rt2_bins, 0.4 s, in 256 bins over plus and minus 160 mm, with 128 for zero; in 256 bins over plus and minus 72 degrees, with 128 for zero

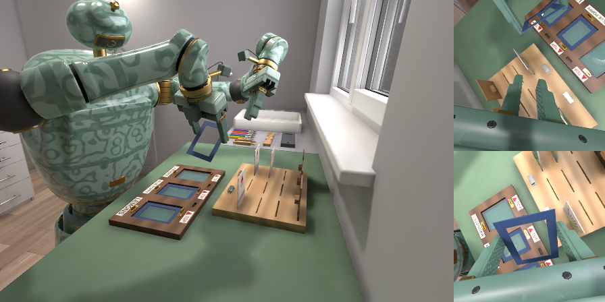R 543 41 202, -11 49 -87, 99 5 -10, 75. L 590 163 238, 5 -58 -82, -81 46 -38, 21. Base. Camera 926 -443 377, -53 78 -34, 82 57 2

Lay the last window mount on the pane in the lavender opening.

0 90 148 96 107 133 89 88 137 188 93 144 147 181 206 128 128 128
